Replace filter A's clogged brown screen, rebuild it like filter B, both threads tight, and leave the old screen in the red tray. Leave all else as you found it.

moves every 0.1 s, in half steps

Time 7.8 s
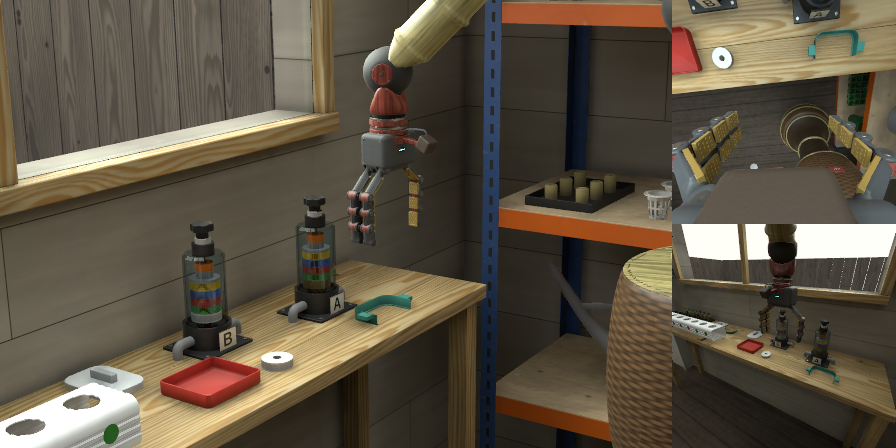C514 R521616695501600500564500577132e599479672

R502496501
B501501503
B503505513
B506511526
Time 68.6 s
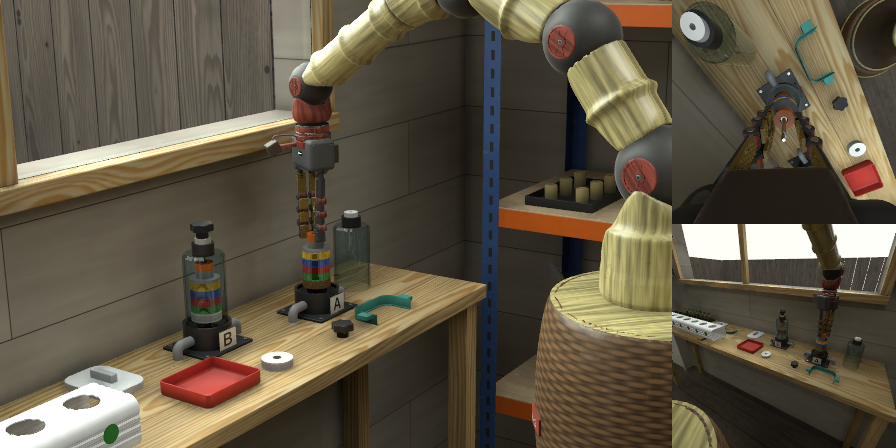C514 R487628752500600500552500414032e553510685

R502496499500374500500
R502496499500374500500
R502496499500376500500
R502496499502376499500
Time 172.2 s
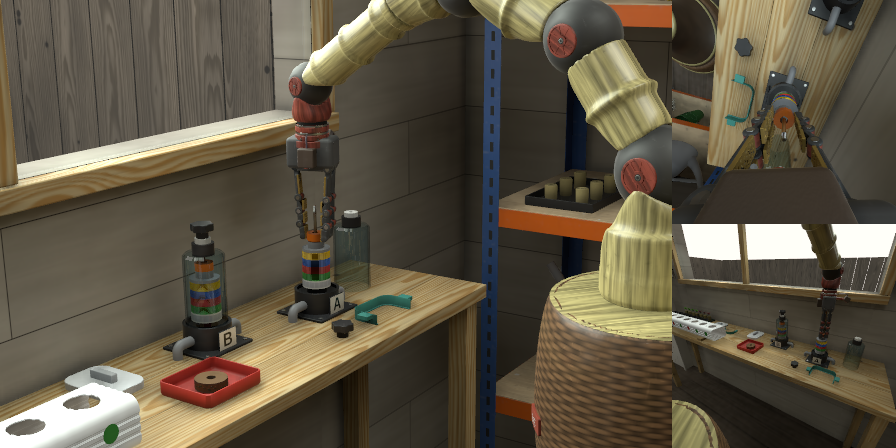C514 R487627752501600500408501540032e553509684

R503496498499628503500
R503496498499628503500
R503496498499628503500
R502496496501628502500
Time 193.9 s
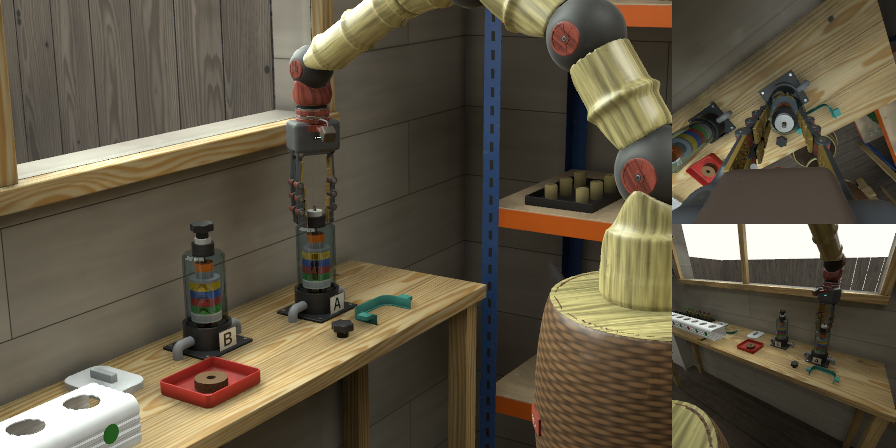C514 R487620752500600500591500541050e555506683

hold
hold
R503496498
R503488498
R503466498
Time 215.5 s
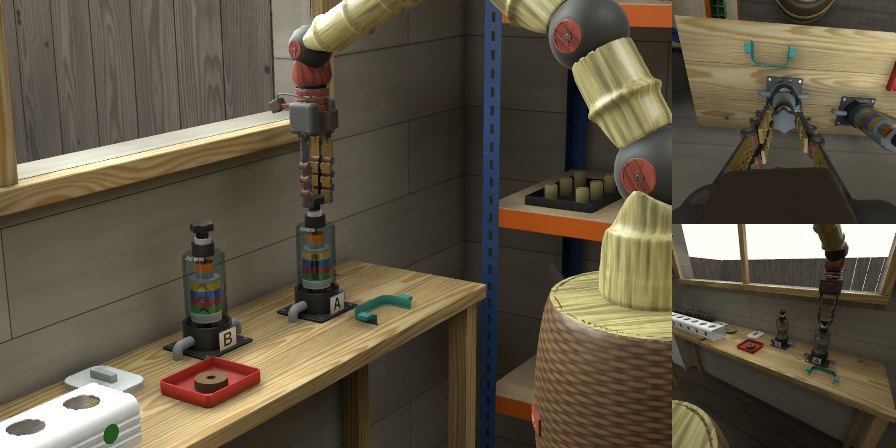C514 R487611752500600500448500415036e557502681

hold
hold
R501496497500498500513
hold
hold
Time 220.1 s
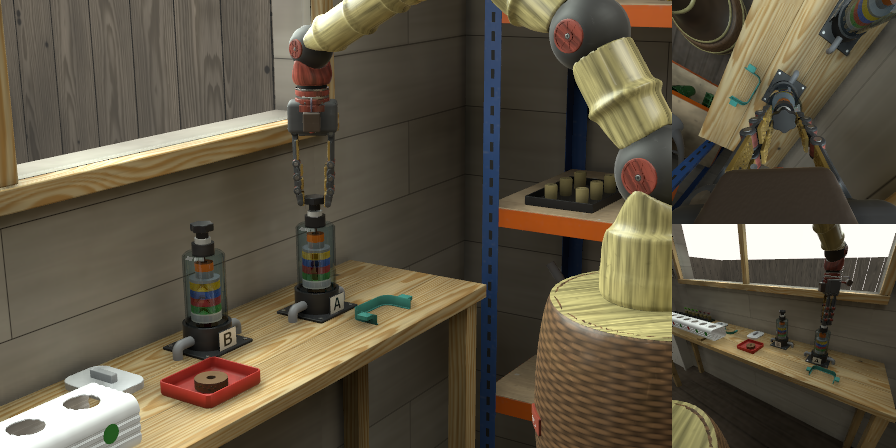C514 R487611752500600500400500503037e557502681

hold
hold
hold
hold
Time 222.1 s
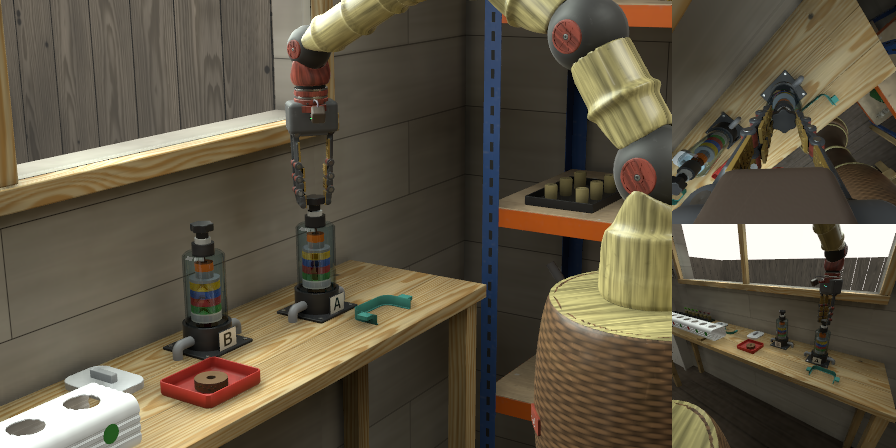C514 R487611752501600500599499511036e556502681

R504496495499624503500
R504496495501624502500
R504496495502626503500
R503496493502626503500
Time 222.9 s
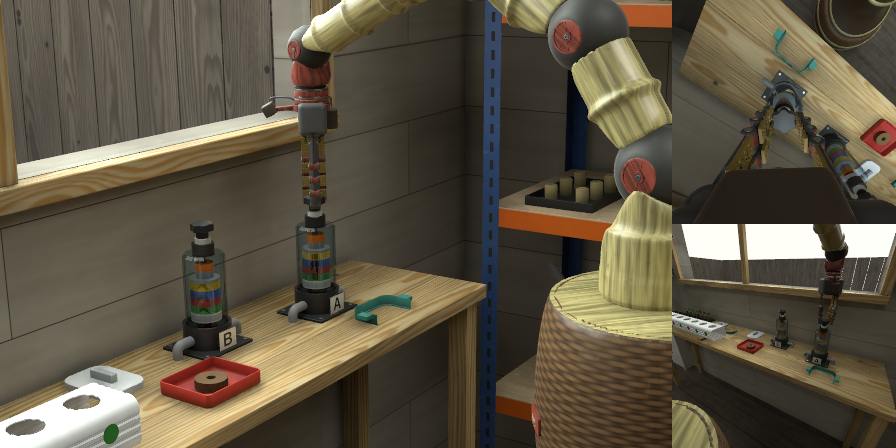C514 R487611752501600499494500400036e556503681

R502496496501608502500
R502496496501562502500
R501496497500522500500
hold
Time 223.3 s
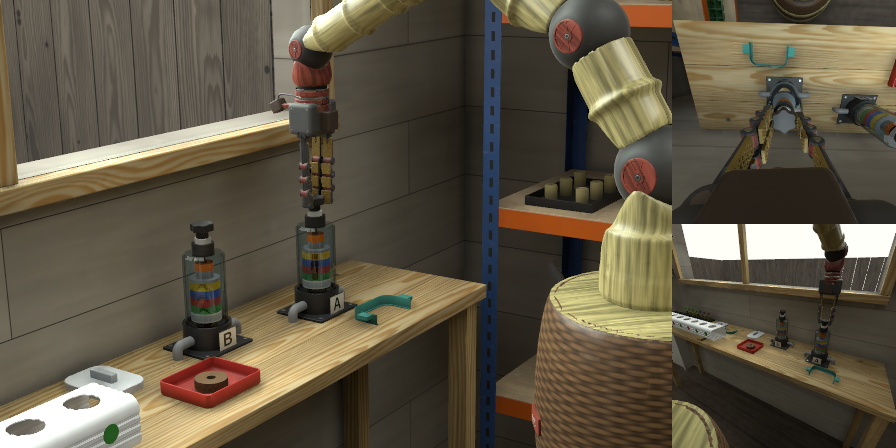C514 R487611752500600500447500415036e556502681

hold
R501496497500500500513
hold
hold
hold
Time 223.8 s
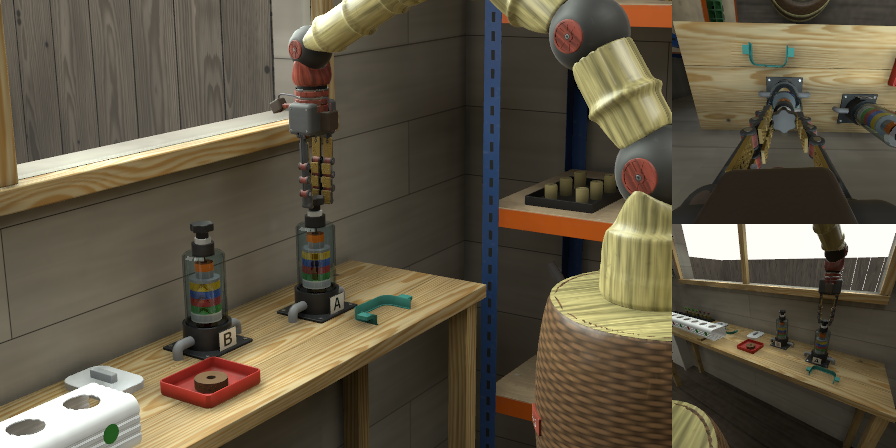C514 R487611752500600500446500416038e556503681

hold
hold
hold
hold
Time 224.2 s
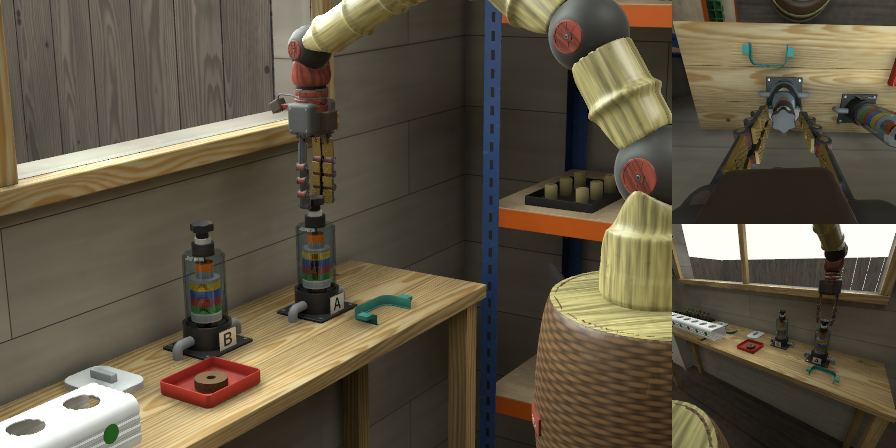C514 R487611752500600500446500416049e556503681

R503496498500496500500
R503496498500460500500
R503496498500414500500
R502496496502384499500
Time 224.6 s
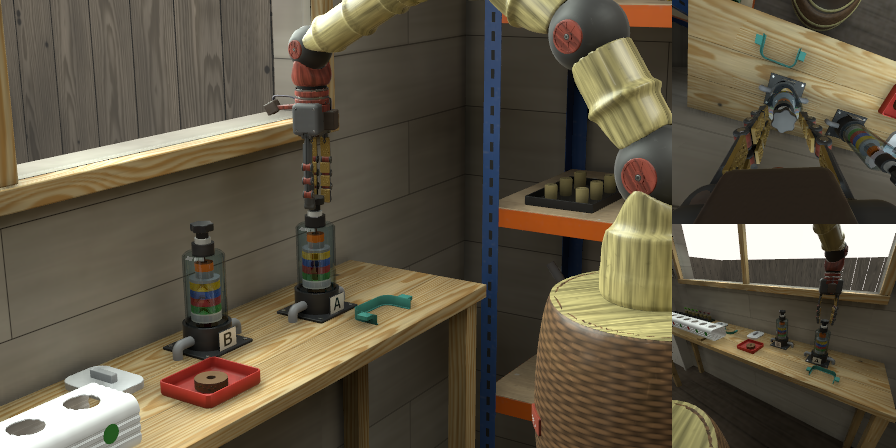C514 R487611752500600500482500402049e556503681

R502496496502376499500
R502496496500374500500
R503496498500374500500
R502496499500374500500
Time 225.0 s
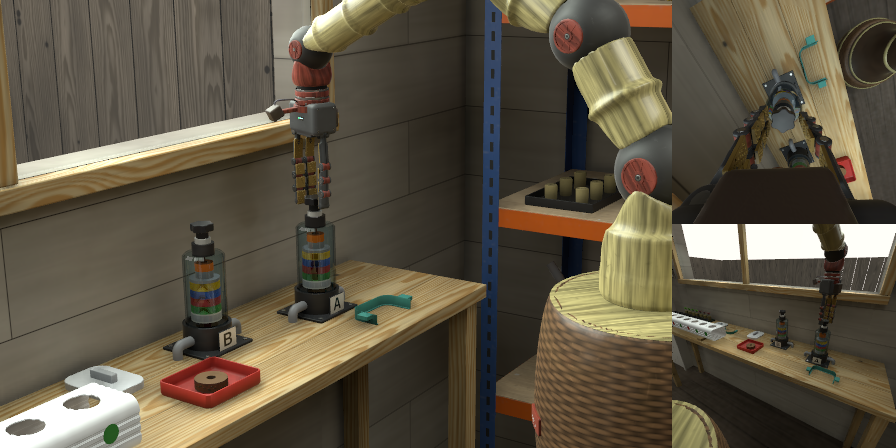C514 R487611752500600500564500423049e556502681

R502496499502374499500
R502496496502374499500
R502496496499376498500
R503496498499376498500
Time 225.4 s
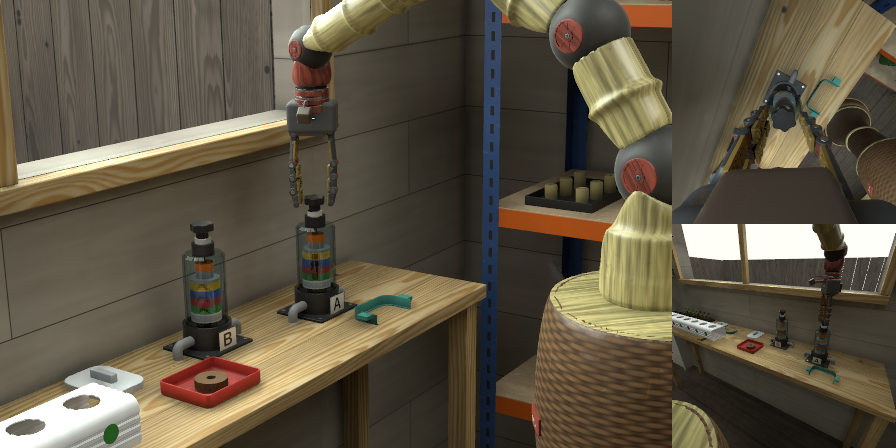C514 R487611752500600500600500499049e556502681

R502496499500374500500
R502496499502374499500
R503494498502374499500
R502496496502376499500
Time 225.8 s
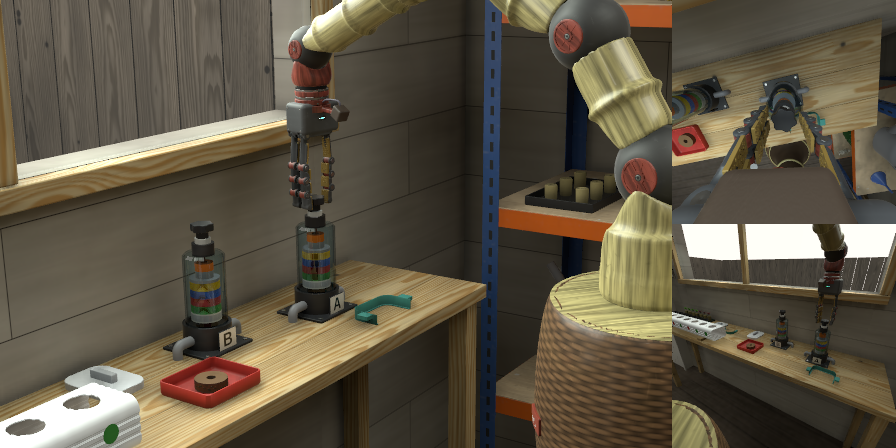C514 R487611752500600500565500576049e556502681

R503496498500376500500
R502496496499374498500
R503496498501374497500
R501496497502374499500
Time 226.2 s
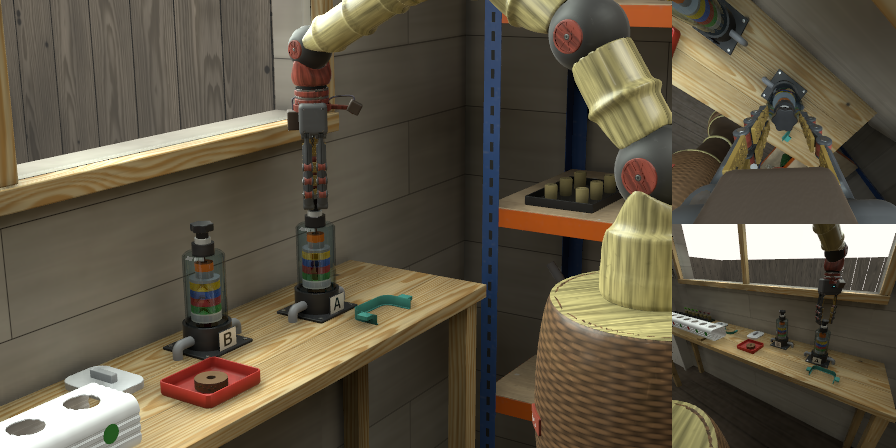C514 R487611752500600500484500599049e556502681

R501496497500374500500
R503496498500374500500
R503496498500376500500
R502496499500376500500
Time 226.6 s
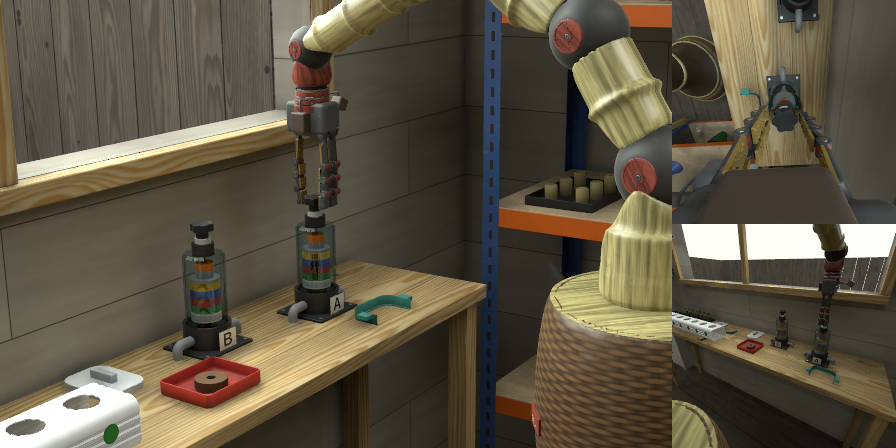C514 R487611752500600500414500551049e556502681

R501496497502378499500
R501496497502414499500
R502494496500460500500
hold
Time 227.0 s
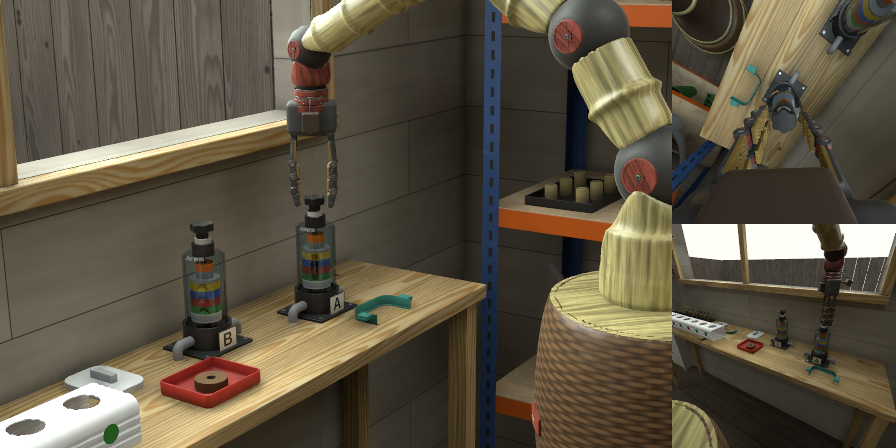C514 R487611752500600500400500503049e556502681

hold
hold
R502498499501500502478
hold
R503496498500500500500
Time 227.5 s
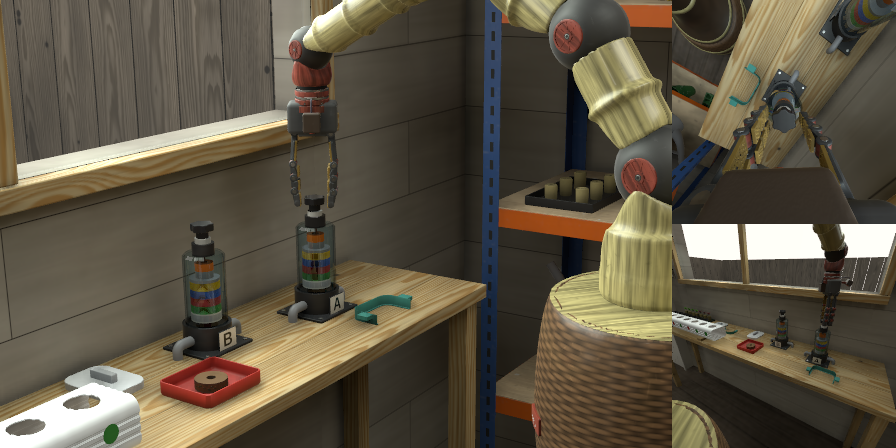C514 R487611752500600500400500503049e556502681

hold
hold
hold
hold
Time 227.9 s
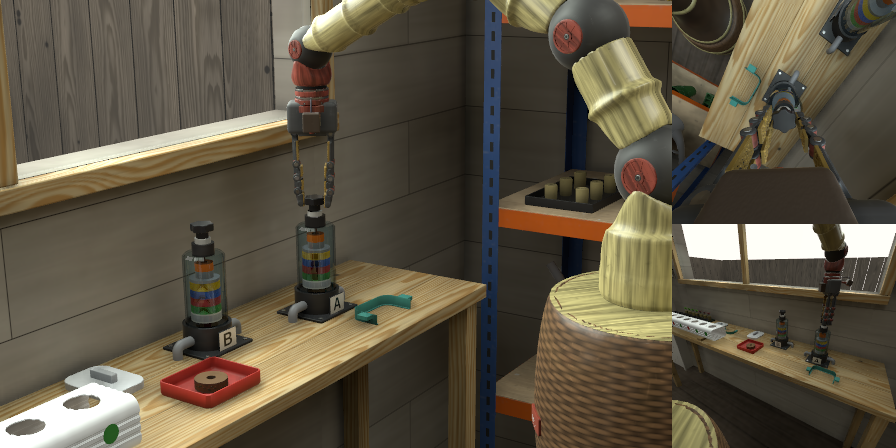C514 R487611752500600500400500504037e556502681

hold
hold
hold
R502496496500518500500
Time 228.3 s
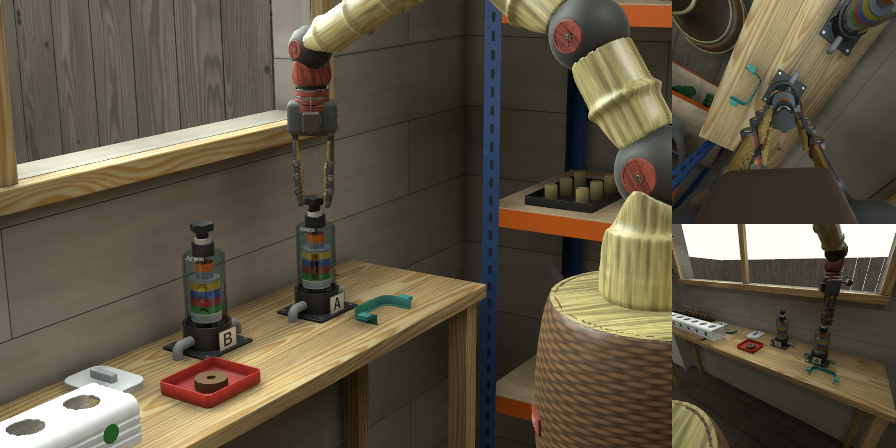C514 R487611752500600500400500504036e556502681

R502496496500562500500
R503496498500604500500
R503496498501622502500
R503496498501626502500
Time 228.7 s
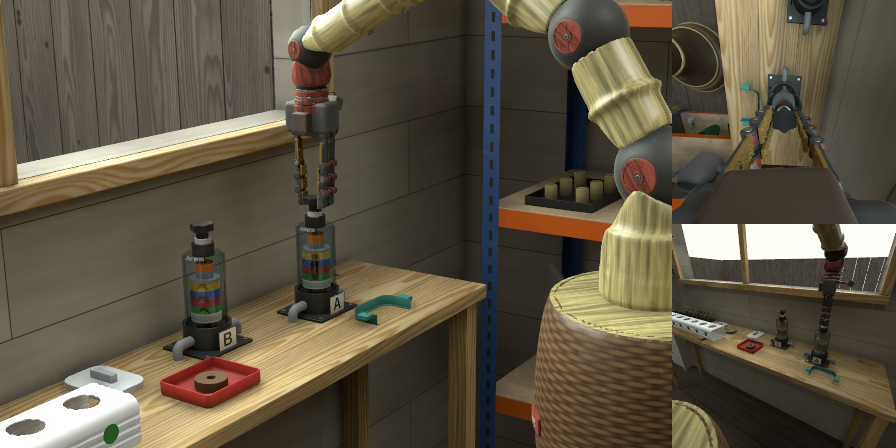C514 R487611752500600500419500559036e556502681

R503496498501626502500
R503496498501626502500
R503496498501626502500
R503496498501626502500
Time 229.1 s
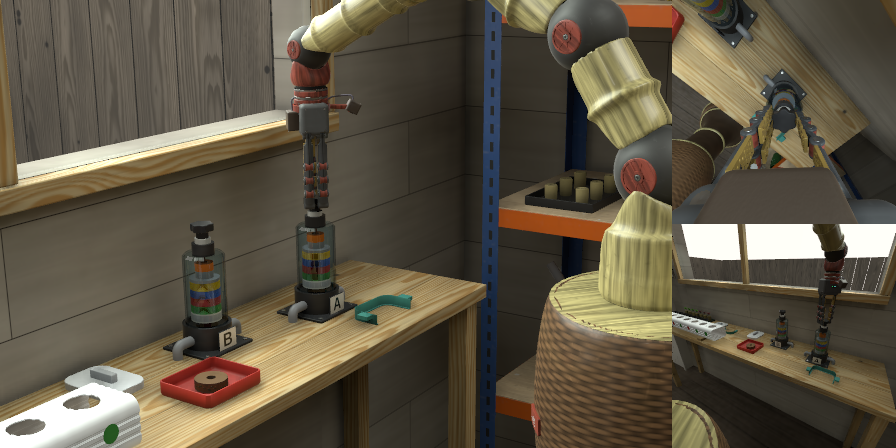C514 R487611752501600500493500600036e556503681

R505496497501626502500
R505496497501626502500
R504496495501626502500
R504496495501626502500
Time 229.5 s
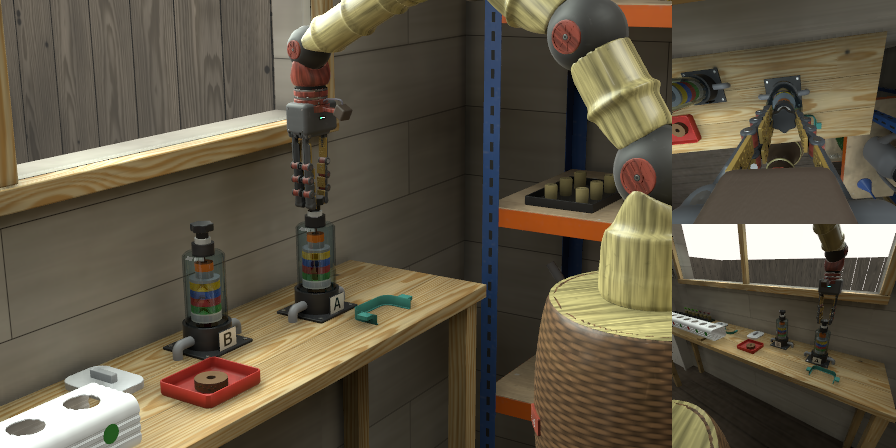C514 R487611752501600499572500569036e556503681

R504496495501626502500
R504496495501624502500
R504496495501624502500
R504496495501626502500
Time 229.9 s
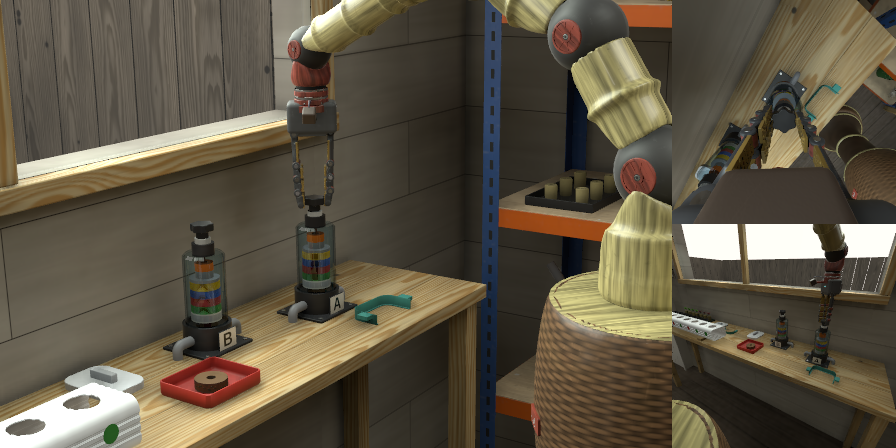C514 R487611752500600500599500490036e556502681

R504496495501626502500
R502496496501626502500
R502496496501626502500
R502496496501626502500
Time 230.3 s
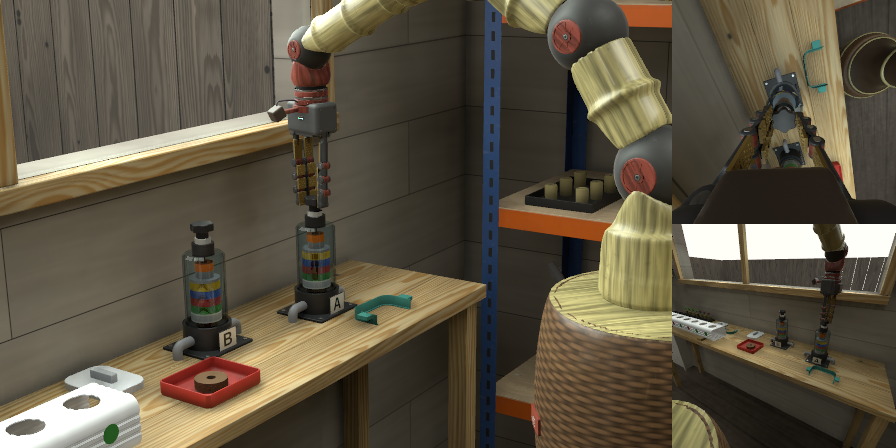C514 R487611752501600499556499417036e556503681

R502496496501626502500
R502496496501626502500
R502496496501626502500
R502496496503608501500
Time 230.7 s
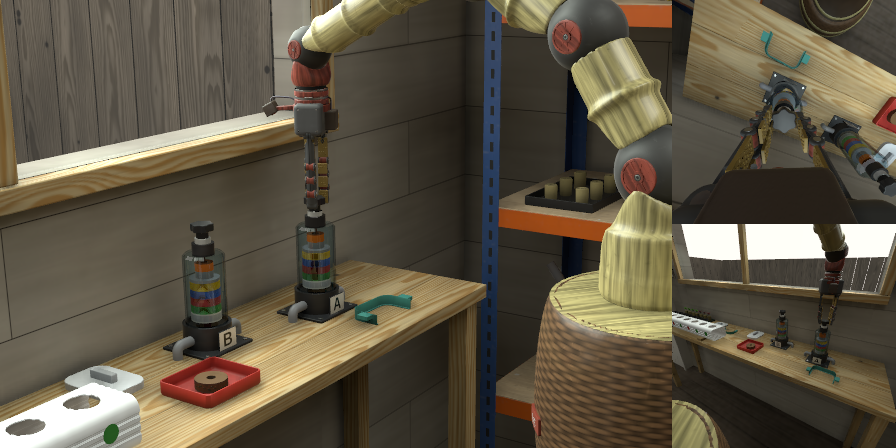C514 R487611752500600499472499404036e556503681

R502496496503562501500
R502496496503522501500
hold
hold
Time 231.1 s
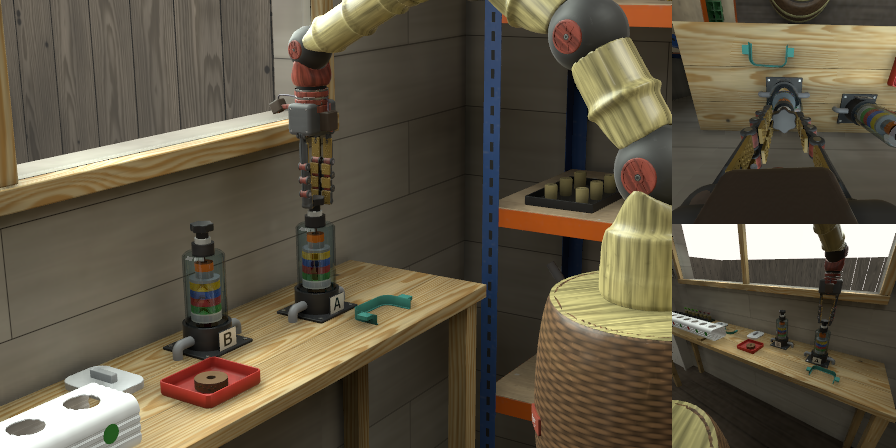C514 R487611752500600499446499416036e556503681

R502496496503498501513
hold
hold
hold
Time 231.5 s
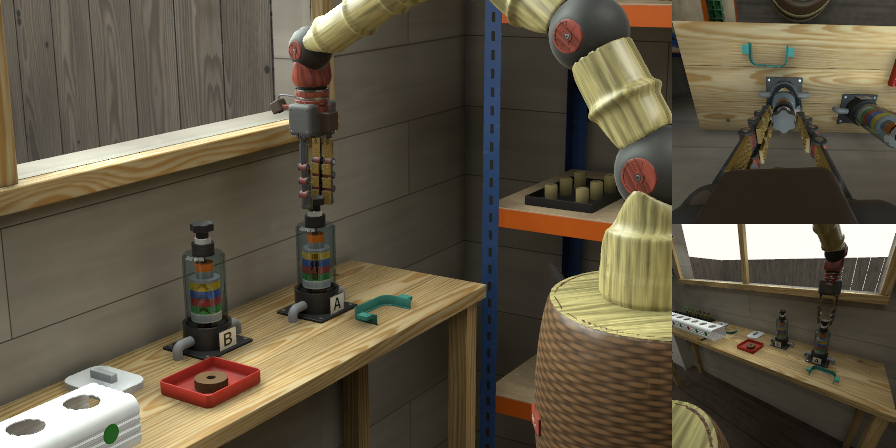C514 R487611752500600500447500415044e556502681

hold
R502496499500500500500
hold
hold
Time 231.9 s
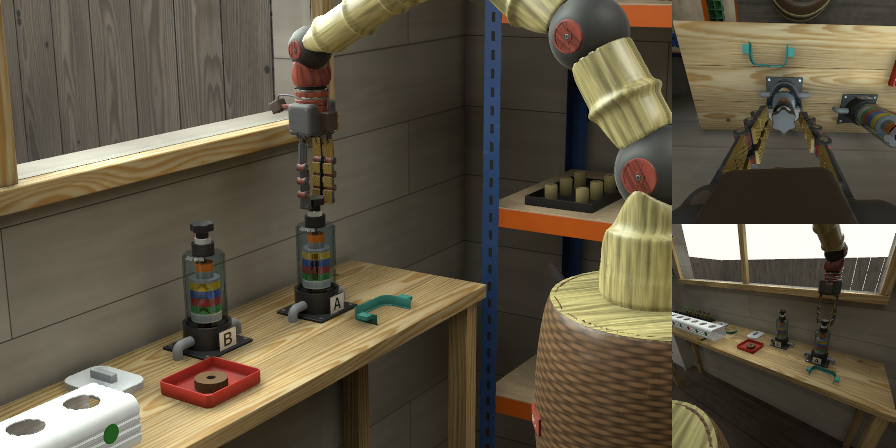C514 R487611752500600500447500415049e556503681

R503496498500496500500
R502496496500462500500
R502496496500418500500
R501496497500388500500
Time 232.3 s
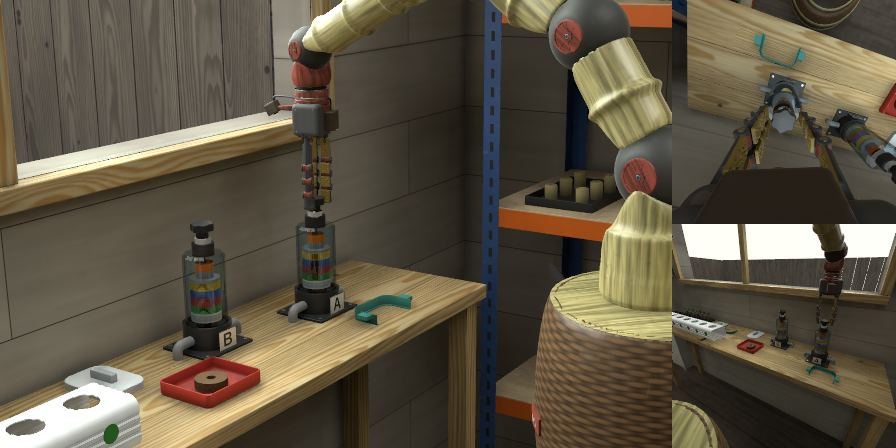C514 R487611752500600500480500402049e556503681

R502496499502380499500
R503496498502380499500
R503496498500380500500
R503496498500380500500
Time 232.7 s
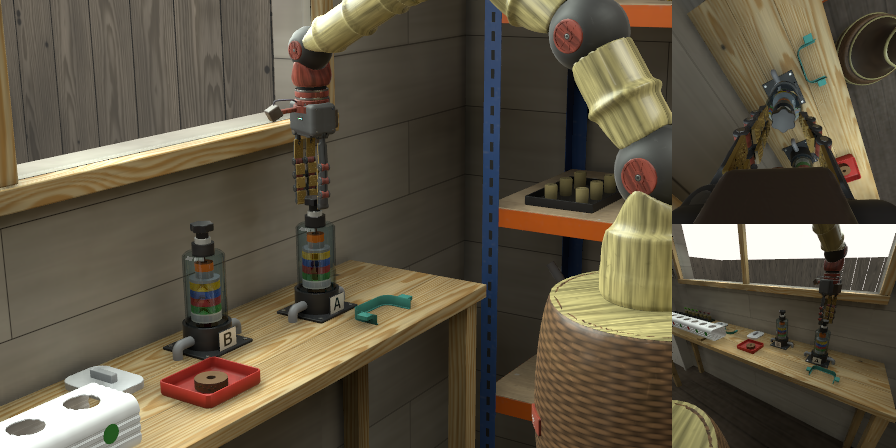C514 R487611752500600500560500420049e556502681

R503496498500380500500
R502496496502380499500
R502496496502380499500
R501496497501380497500
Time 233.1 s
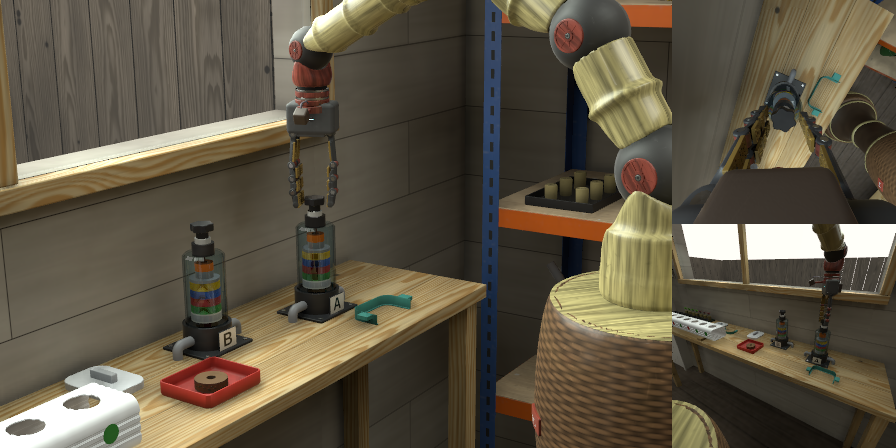C514 R487611752500600500600500490049e557502681

R502496499499380498500
R502496499499380498500
R503496498500380500500
R503494498502378499500
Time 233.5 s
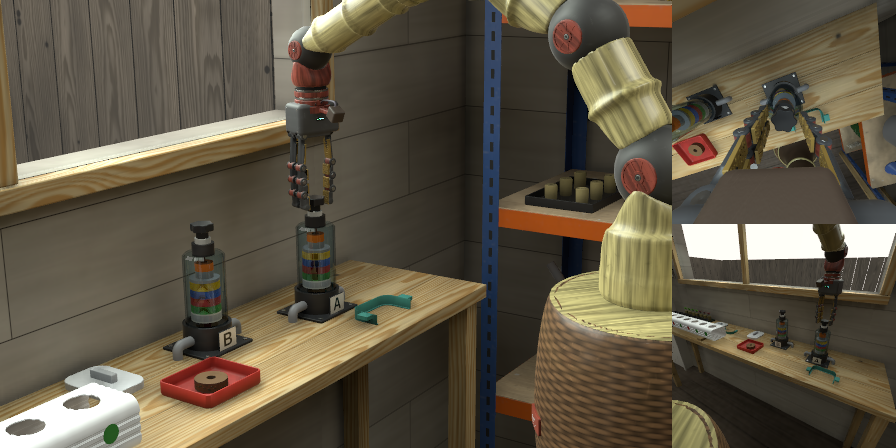C514 R487611752500600500574500567049e556503681

R503496498502378499500
R501496497500380500500
R501496497500380500500
R502496499500380500500
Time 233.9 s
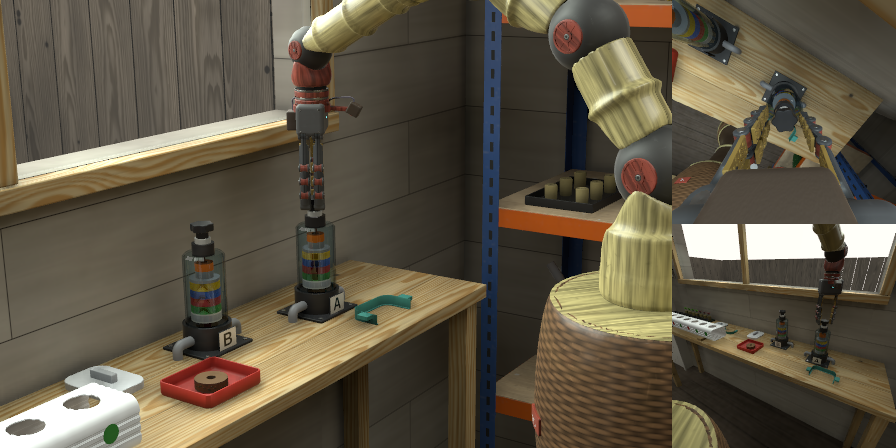C514 R487611752500600500499500600049e556503681

R503496498502382499500
R503496498502418499500
R502494496500462500500
hold
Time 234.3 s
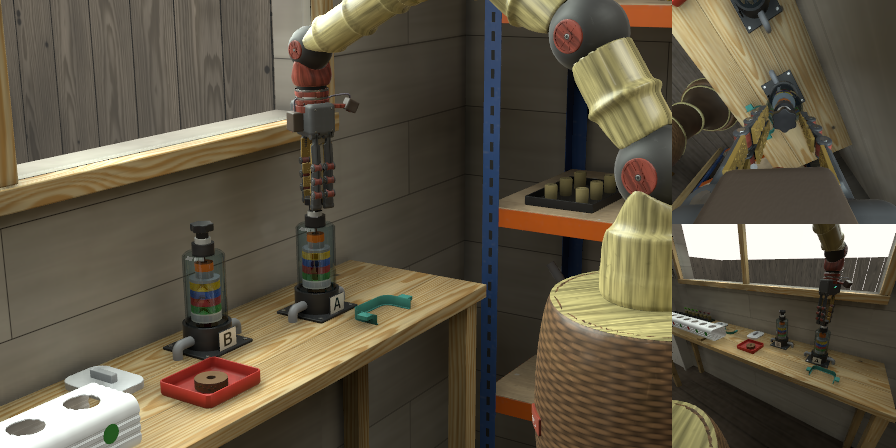C514 R487611752500600500453500588049e556502681

hold
R502498499500502500478
hold
hold
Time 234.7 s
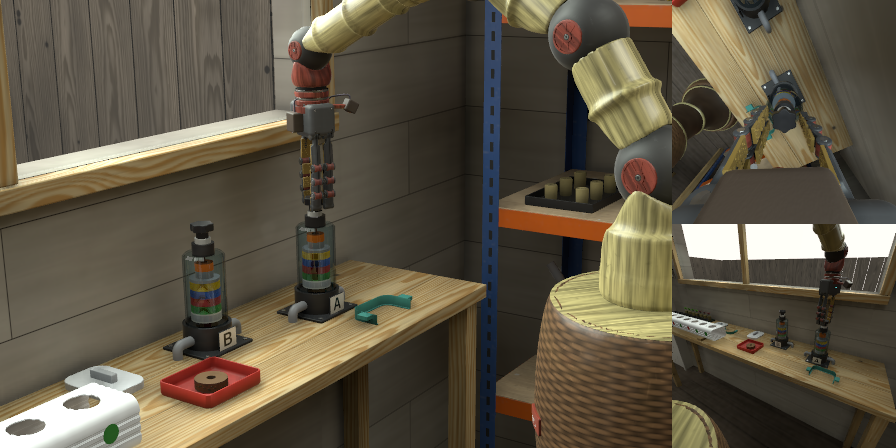C514 R487611752500600500453500589049e556503681

hold
hold
hold
hold
